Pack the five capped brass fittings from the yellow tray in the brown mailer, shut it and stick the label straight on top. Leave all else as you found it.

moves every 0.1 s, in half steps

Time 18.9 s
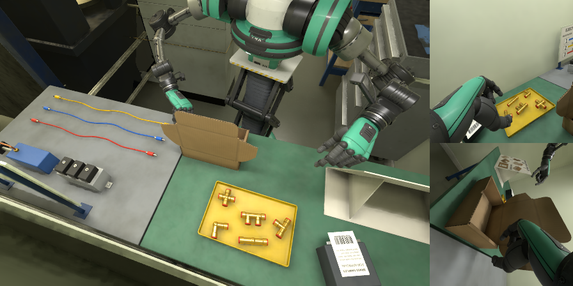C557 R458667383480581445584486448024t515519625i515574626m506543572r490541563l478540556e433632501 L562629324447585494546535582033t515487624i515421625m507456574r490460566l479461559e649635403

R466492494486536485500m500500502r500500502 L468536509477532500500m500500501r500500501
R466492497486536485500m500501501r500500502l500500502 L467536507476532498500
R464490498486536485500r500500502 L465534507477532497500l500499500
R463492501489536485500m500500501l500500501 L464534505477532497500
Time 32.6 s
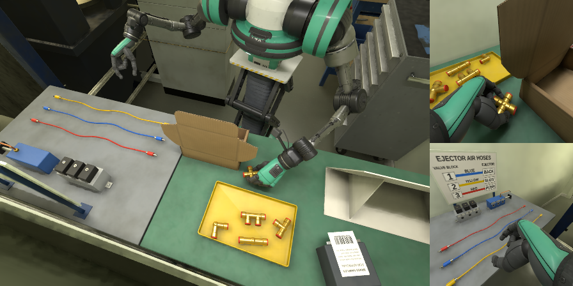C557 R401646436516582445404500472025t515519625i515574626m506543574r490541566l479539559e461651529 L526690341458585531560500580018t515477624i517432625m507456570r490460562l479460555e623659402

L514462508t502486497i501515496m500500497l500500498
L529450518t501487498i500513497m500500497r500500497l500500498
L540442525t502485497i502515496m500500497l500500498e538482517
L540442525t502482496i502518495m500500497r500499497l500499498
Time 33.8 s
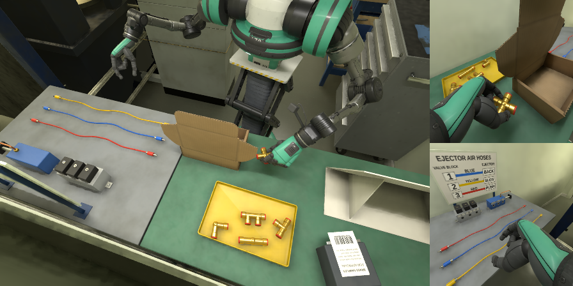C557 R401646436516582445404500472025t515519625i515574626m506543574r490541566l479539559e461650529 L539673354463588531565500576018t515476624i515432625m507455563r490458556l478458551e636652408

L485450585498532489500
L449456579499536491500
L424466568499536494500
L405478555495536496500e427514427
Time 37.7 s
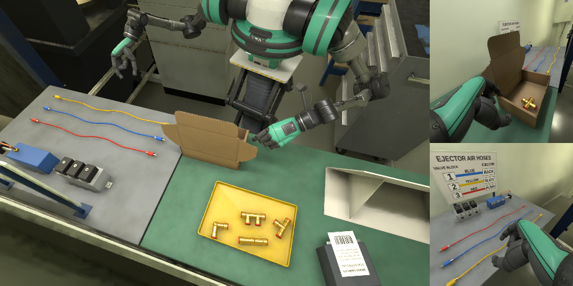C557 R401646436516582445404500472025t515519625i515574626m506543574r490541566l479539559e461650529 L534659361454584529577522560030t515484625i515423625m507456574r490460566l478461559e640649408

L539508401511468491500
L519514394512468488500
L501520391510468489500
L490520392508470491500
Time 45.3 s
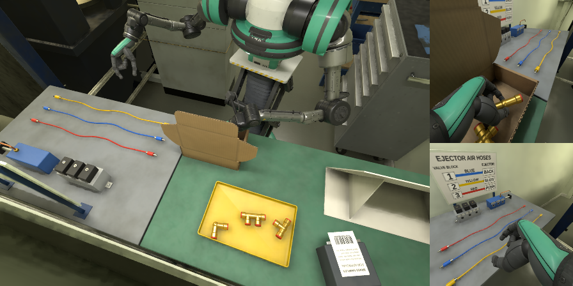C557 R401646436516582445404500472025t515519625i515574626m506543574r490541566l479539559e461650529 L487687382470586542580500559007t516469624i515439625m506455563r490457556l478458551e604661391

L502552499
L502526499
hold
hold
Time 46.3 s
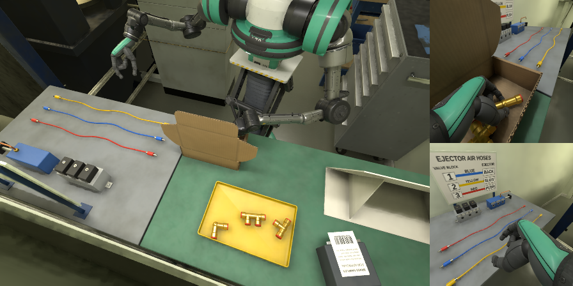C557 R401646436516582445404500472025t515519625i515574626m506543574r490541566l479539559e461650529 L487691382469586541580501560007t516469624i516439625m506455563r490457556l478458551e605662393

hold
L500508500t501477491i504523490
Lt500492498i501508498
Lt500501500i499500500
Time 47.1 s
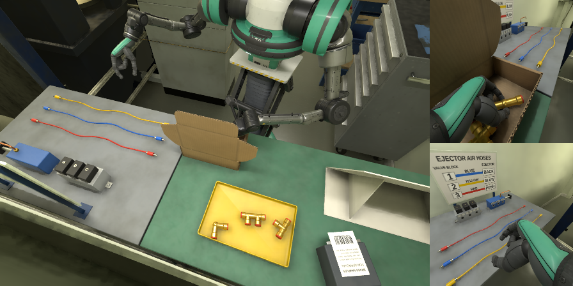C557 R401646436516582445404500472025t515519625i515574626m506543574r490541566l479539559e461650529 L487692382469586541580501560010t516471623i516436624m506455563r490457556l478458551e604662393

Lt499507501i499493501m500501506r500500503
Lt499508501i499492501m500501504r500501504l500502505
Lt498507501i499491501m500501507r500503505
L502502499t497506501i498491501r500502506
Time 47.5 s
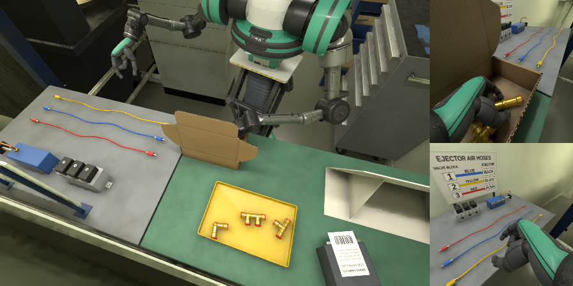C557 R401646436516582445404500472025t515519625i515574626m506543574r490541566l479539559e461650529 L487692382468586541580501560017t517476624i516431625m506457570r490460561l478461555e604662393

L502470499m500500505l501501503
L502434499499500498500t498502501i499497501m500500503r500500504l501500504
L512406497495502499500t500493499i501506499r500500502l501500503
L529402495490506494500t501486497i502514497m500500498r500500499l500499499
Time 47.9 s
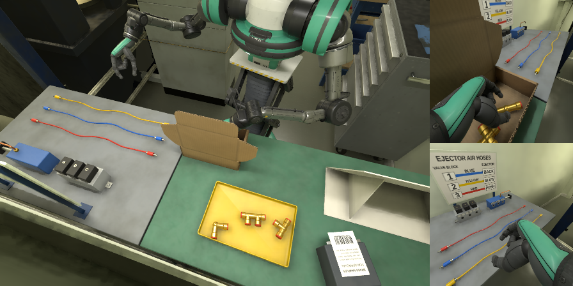C557 R401646436516582445404500472025t515519625i515574626m506543574r490541566l479539559e461650529 L489678382470587539580501559018t515476624i515430625m506457573r490460566l479461559e604660390

L556418488483512487500t500498500i500503500m500499501r500500501l500500501
L579438481478516483500t500503501r500500501l500500501
L594458475477518481500
L601468471476520479500
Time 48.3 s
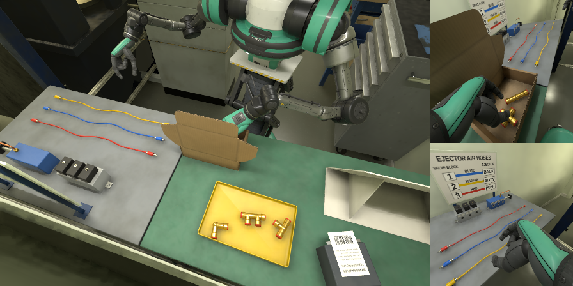C557 R401646436516582445404500472025t515519625i515574626m506543574r490541566l479539559e461650529 L505667378484595528586500551017t515475625i515430626m506456574r490460566l479461560e612652383

L603476466476520479500
L601482462478522478500
L599488456481524479500
L597492448482526478500
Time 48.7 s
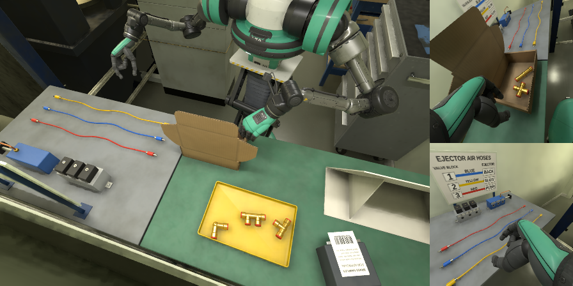C557 R401646436516582445404500472025t515519625i515574626m506543574r490541566l479539559e461650529 L526664369501599514592494538018t515476625i515430626m506456574r490460566l479461560e628639380

L591498438485530479500
L582502429490532478500
L568508419493532481500
L554514410497534483500
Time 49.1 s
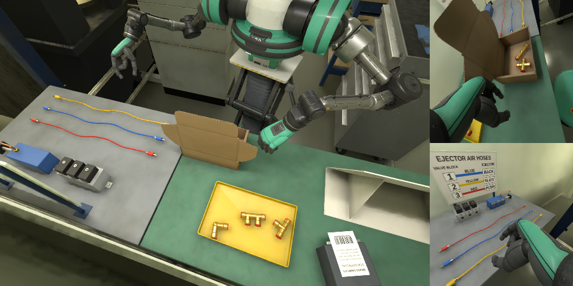C557 R401646436516582445404500472025t515519625i515574626m506543574r490541566l479539559e461650529 L542664354517598505597483518018t515476625i515430626m506456574r490460566l479461560e637626380

L534518399497536488500
L516522396498536489500
L492524396497532495500
L475524397495530499500
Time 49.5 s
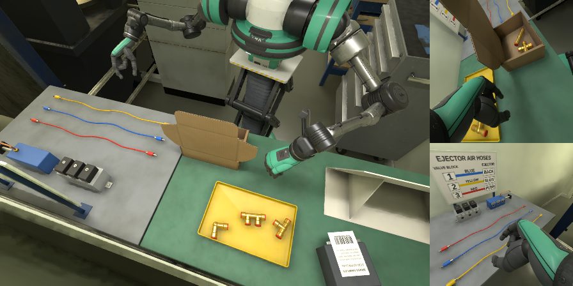C557 R401646436516582445404500472025t515519625i515574626m506543574r490541566l479539559e461650529 L545669333523597499597477495018t515476625i515430626m506456574r490460566l479461560e627631375

L455520403490526503500
L441518411485520506500
L429516421481514511500
L419514429477512516500
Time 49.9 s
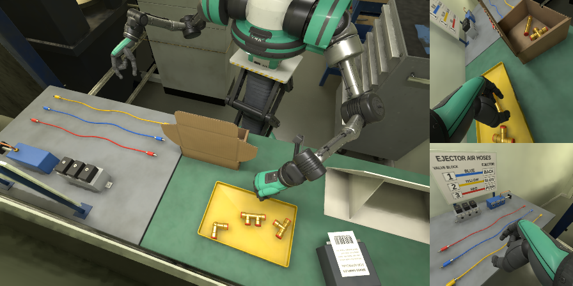C557 R401646436516582445404500472025t515519625i515574626m506543574r490541566l479539559e461650529 L533672315517598488597481483018t515476625i515430626m506456574r490460566l479461560e610635368

L413510437473508518500
L407508443469502518500
L405508451465498520500
L403508457464496521500
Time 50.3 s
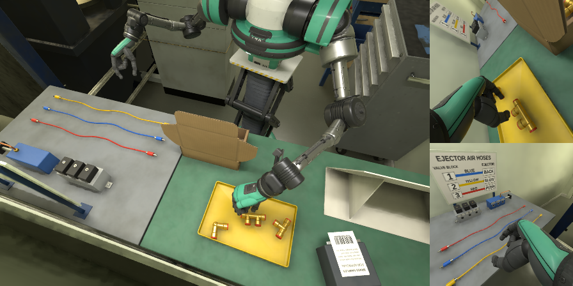C557 R401646436516582445404500472025t515519625i515574626m506543574r490541566l479539559e461650529 L514674302505595468598490484018t515476625i515430626m506456574r490460566l479461560e597636367

L404510463463494519500
L407516468463494519500
L416530475463494517500
L428540480467494515500
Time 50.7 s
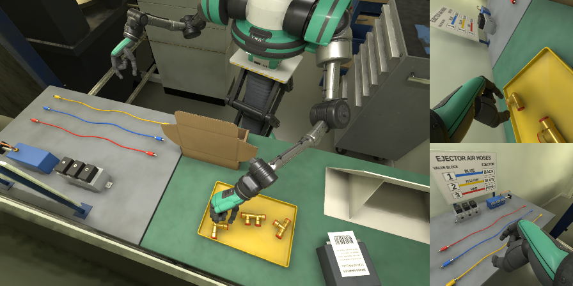C557 R401646436516582445404500472025t515519625i515574626m506543574r490541566l479539559e461650529 L496678295496585447599498490018t515476625i515430626m506456574r490460566l479461560e586640368

L455528489477496509500
L482510497
hold
hold
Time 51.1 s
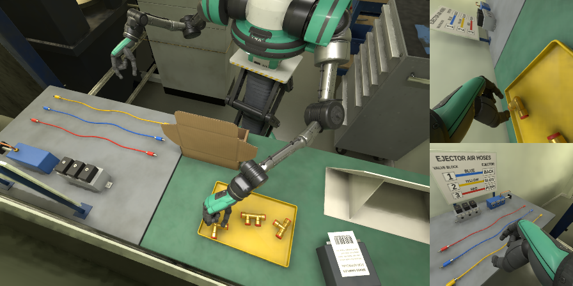C557 R401646436516582445404500472025t515519625i515574626m506543574r490541566l479539559e461650529 L492680294495580441600500491018t515476625i515430626m506456574r490460566l479461560e583642370

L519500517505504501500t500502500i500499500
L537498532512510500500t500504500i500497500
L550498538515514498500
L548496535515514498500
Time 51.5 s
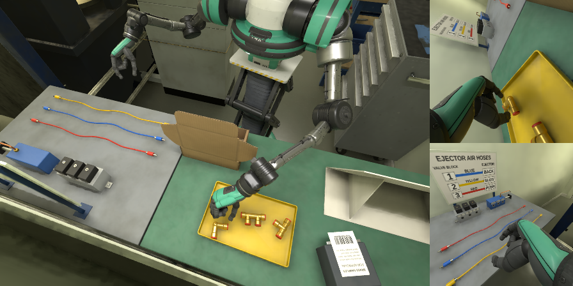C557 R401646436516582445404500472025t515519625i515574626m506543574r490541566l479539559e461650529 L499680300491585447599500484022t515479625i515428626m506456574r490460566l479461560e590643370

L532498523
hold
hold
hold
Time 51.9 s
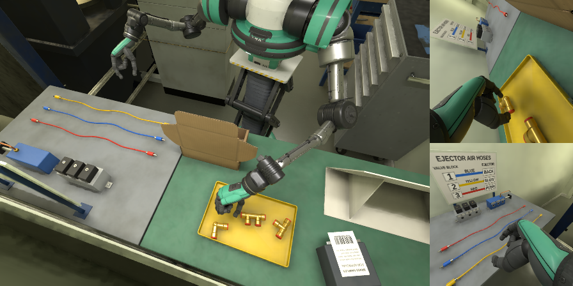C557 R401646436516582445404500472025t515519625i515574626m506543574r490541566l479539559e461650529 L501680302490586450598500482023t515479625i515427626m506456574r490460566l479461560e594643371

L478498485496496500500t500497500i500502500
L457500470489492502500
L445502461485490502500i500502500
L447508461485490502500
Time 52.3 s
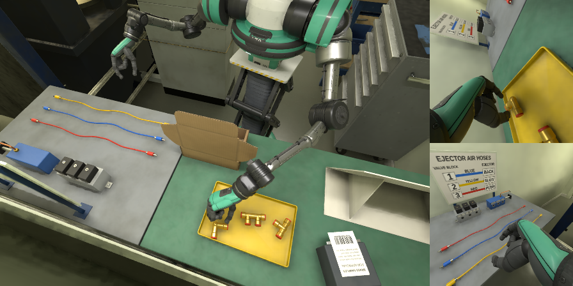C557 R401646436516582445404500472025t515519625i515574626m506543574r490541566l479539559e461650529 L493681296493582444599500487019t515477625i515429626m506456574r490460566l479461560e587642370

L460520468489492502500
L478536474
L491546480
L496546486
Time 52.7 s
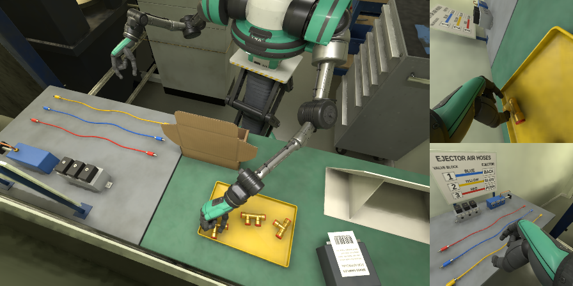C557 R401646436516582445404500472025t515519625i515574626m506543574r490541566l479539559e461650529 L489688290494581441599500490019t515477625i515429626m506456574r490460566l479461560e577641370

L499530491
hold
L500502500t501500500
hold
L500500500t501496500i500504500
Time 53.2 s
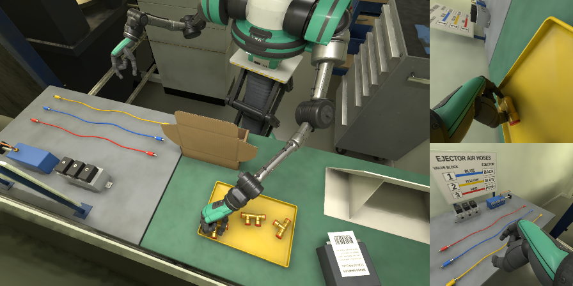C557 R401646436516582445404500472025t515519625i515574626m506543574r490541566l479539559e461650529 L489691289494580441599500490019t514477625i515429626m506456574r490460566l479461560e575641371

L498496501498500501500t501491500i500510500
L498492501496500500500t501489500i501511500
L500494500498500501500t501490497i501510497m500500499r500500499l500500499
L502496499503500501500t502480493i503519492m500500497r500500497l501500497
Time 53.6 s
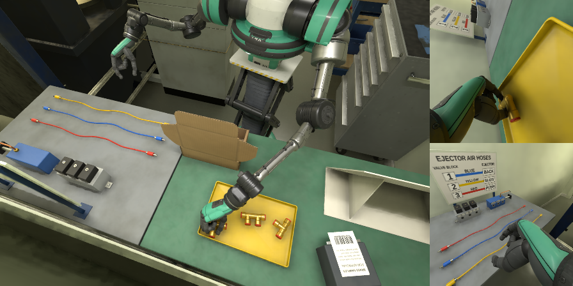C557 R401646436516582445404500472025t515519625i515574626m506543574r490541566l479539559e461650529 L489690289493580440599500489008t515470624i515437625m506456574r490460566l478461559e576641371

Lt502475491i504524490
Lt502475491m500500497r500500497l501499497
Lm500500497r500500497l501500498
Lt503475490i505524490m500500497r500500497l500500498
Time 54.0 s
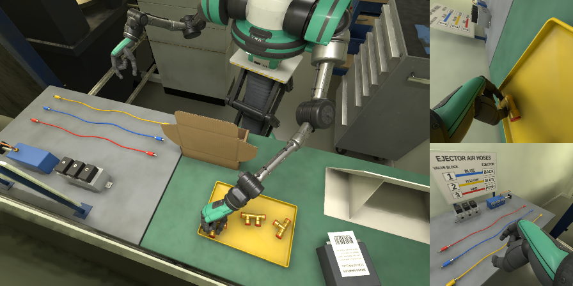C557 R401646436516582445404500472025t515519625i515574626m506543574r490541566l479539559e461650529 L489690289493580441599500489007t515469624i516438625m507456570r490460562l479460555e576641371

L500490500t503474490i505525489m500500497r500500497l500500498
L500480500i502526488m500500497r500500497l500500498
L500460504i498527488m500500497l500499498
L501440509t504473489m500500497r500499497l500499498
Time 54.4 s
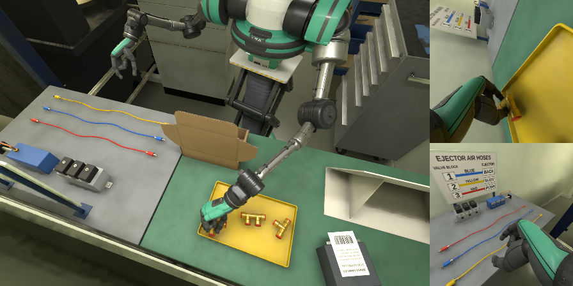C557 R401646436516582445404500472025t515519625i515574626m506543574r490541566l479539559e461650529 L489684290493580441599501489007t515468624i515438625m507456566r490460559l479460553e577641370

L503426512t504471488i506528487m500500497
L503428512t504468486i506531485m500500497l500499499
L501452506m500499498r500499499l500499499
L501480502
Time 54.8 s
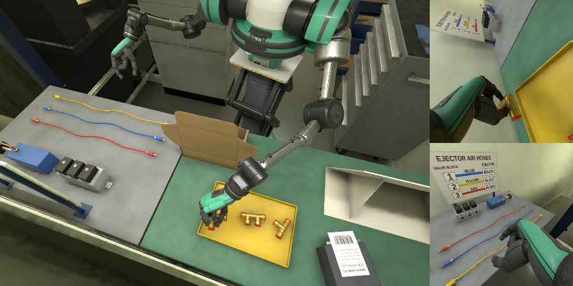C557 R401646436516582445404500472025t515519625i515574626m506543574r490541566l479539559e461650529 L489673292493580440599500489007t515468624i515438625m507455563r490459557l478459551e581639368

L500498500t504469486r499499499
hold
L506498503502500499500
L540490521506502499500
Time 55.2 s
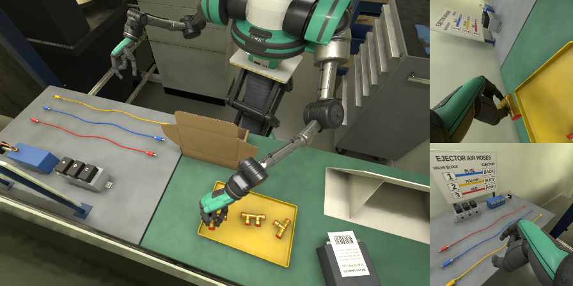C557 R401646436516582445404500472025t515519625i515574626m506543574r490541566l479539559e461650529 L490673292494581441599500489007t516468624i515438625m507455563r490458556l478458551e581639368

L575482537512502497500
L599478547517502497500
L601476550519502496500
L599476551519504496500e600488509
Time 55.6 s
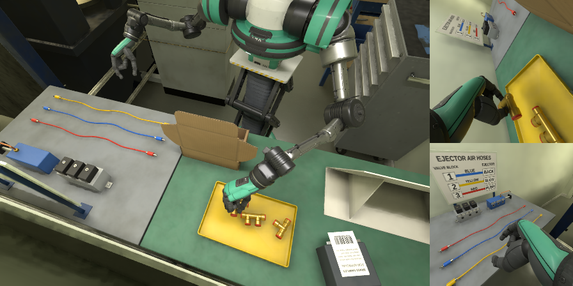C557 R401646436516582445404500472025t515519625i515574626m506543574r490541566l479539559e461650529 L509669302494586450599500488007t516468624i515438625m507455563r490458556l478458551e599641370

L595476556518506494500
L593476557518506494500
L592476562517506493500
L589474566517510493500t502469486r500499500
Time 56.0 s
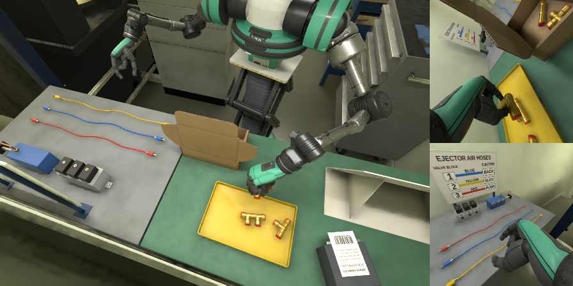C557 R401646436516582445404500472025t515519625i515574626m506543574r490541566l479539559e461650529 L527664315495591459599498483007t516468624i515438625m507455563r490458556l478458551e618636373

L585472571516512491500
L577472576515514489500
L567472584513518486500
L550472594510522485500
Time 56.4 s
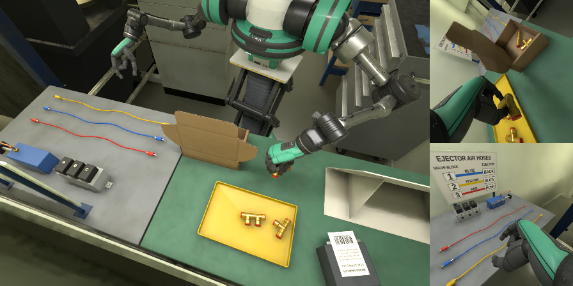C557 R401646436516582445404500472025t515519625i515574626m506543574r490541566l479539559e461650529 L542659331498595467596492472007t516468624i515438625m507455563r490457556l478458551e634626378

L529472601507524484500
L499478605502526483500
L470484603495524487500
L439494591489516493500
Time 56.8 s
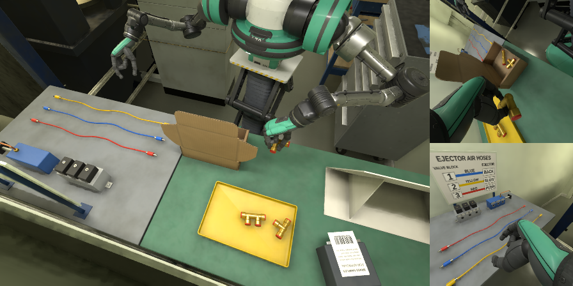C557 R401646436516582445404500472025t515519625i515574626m506543574r490541566l479539559e461650529 L540655352502594466589482457007t516468624i515438625m507455563r490457556l478458551e638621379

L419502575486508499500
L405514555483498507500
L402522539481488516500
L406530525481480523500
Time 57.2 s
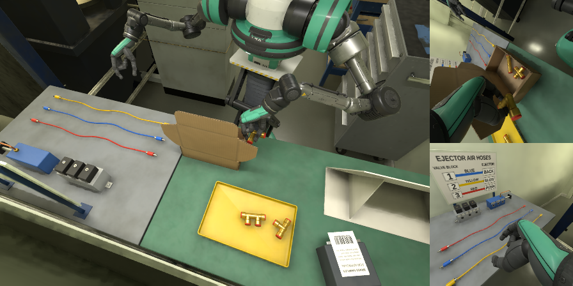C557 R401646436516582445404500472025t515519625i515574626m506543574r490541566l479539559e461650529 L521659361498589454591483463007t516468624i515438625m507455563r490457556l478458551e624634375

L411536515482476524500
L420546505485474525500
L428554500485474525500
L445574497487478521500
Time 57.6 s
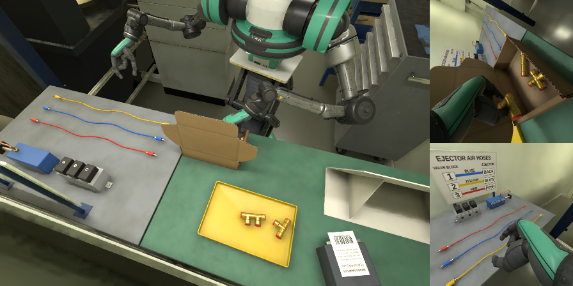C557 R401646436516582445404500472025t515519625i515574626m506543574r490541566l479539559e461650529 L505668362493583444598495481007t516468624i515438625m507455563r490457556l478458551e613647378

L462592499491486517500
L483602498496492509500t501469486
L497598499
L503578498
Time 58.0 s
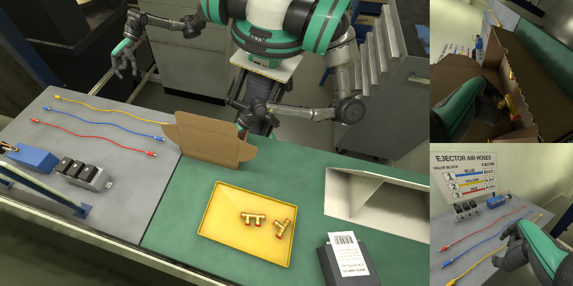C557 R401646436516582445404500472025t515519625i515574626m506543574r490541566l479539559e461650529 L501687361492581442599500486007t515468624i515438625m507455563r490457556l478458551e612654386

L504554500
L503528501
hold
hold
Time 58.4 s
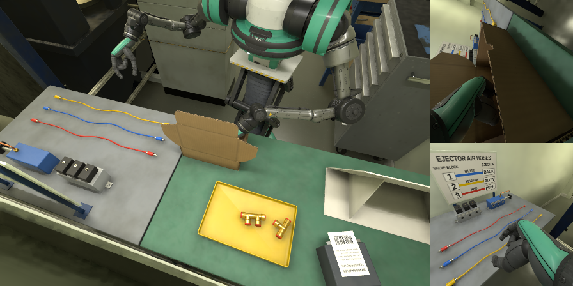C557 R401646436516582445404500472025t515519625i515574626m506543574r490541566l479539559e461650529 L501691361491580441599501486006t513467624i515438625m507455563r490457556l478458551e613656388

hold
Lt505470487i506532484
hold
Lt503480493i504522492
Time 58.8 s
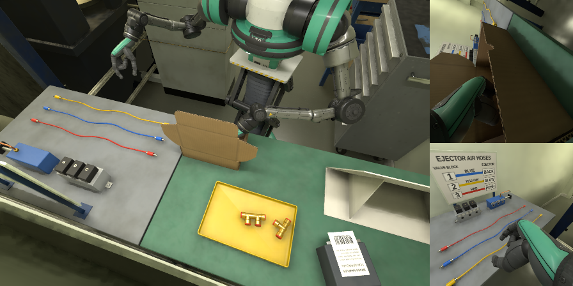C557 R401646436516582445404500472025t515519625i515574626m506543574r490541566l479539559e461650529 L501691361491580441599501486006t513468624i516438625m507455563r490457556l478458551e613656388

L502508499t500495499i500505499
Lt499501500i499499500
Lt500501500
Lt501501500i500498500
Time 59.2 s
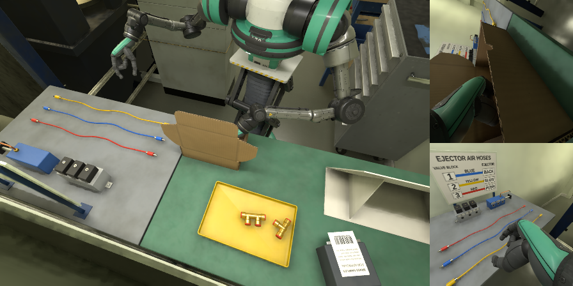C557 R401646436516582445404500472025t515519625i515574626m506543574r490541566l479539559e461650529 L501691361491580441599501486010t512470624i515436625m507455563r490457556l478458551e613656388

Lt501502500i500497500
Lt501506500i500494500m500500502r500501502l500501501
Lt502506500i500493500m500502506r500501504l500501503
Lt503505500i500492500m500501504l500501503
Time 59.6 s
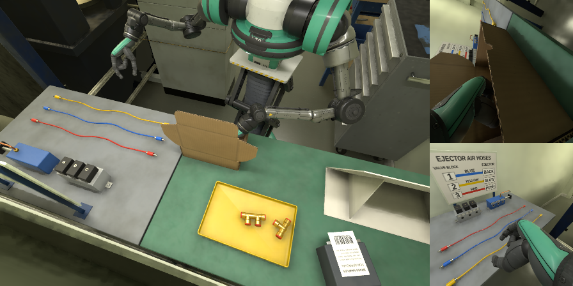C557 R401646436516582445404500472025t515519625i515574626m506543574r490541566l479539559e461650529 L501692361491580441599501486016t513475624i515432625m507456566r490458559l478459553e613656388

Lt503503500i500493501m500501507r500501506l501502506
L502492499m499500506r500501505l500500503
L502458499t502501501i500500501m499500506r500501505l501501505
L503422498499498498500t501493499i501507499m500500502r500500502l501500502
